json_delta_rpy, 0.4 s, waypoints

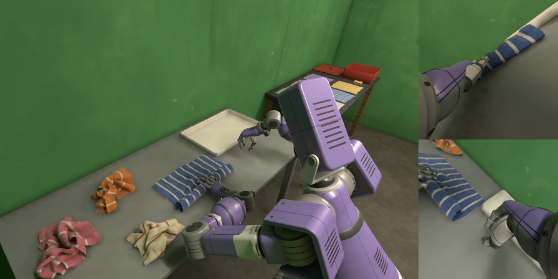R 539 -296 943, 0 0 -100, 96 27 0, 25, tips 15 27 124, 21 67 125, 4 67 125, -13 68 122. L 518 -17 810, 48 -2 -88, -88 2 -48, 28, tips 56 -104 73, 27 -142 98, 5 -153 102, -18 -146 96. Base. Camera 5 653 1702, 53 -64 -56, -75 -66 5

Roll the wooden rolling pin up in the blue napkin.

{"right": {"position": {"x": 0.4, "y": 0.0, "z": -0.3}, "thumb": {"thumb_x": 0.2, "thumb_y": 0.5, "thumb_z": 0.0}, "index": {"index_x": 0.0, "index_y": 0.1, "index_z": 0.0}, "middle": {"middle_x": 0.0, "middle_y": -0.8, "middle_z": 0.0}, "ring": {"ring_x": 0.0, "ring_y": -0.7, "ring_z": 0.0}}, "left": {"position": {"x": 12.8, "y": 0.1, "z": -3.9}, "rotation": {"roll": 0.5, "pitch": 0.8, "yaw": 0.1}, "grip": 0.30, "thumb": {"thumb_x": -0.4, "thumb_y": 0.2, "thumb_z": 1.2}, "index": {"index_x": 0.0, "index_y": 0.4, "index_z": 0.5}, "middle": {"middle_x": 0.1, "middle_y": -0.1, "middle_z": -0.1}, "ring": {"ring_x": 0.3, "ring_y": 2.3, "ring_z": 1.9}}, "base": {"forward": 0.2, "left": 0.3, "turn_left": 0.0}}
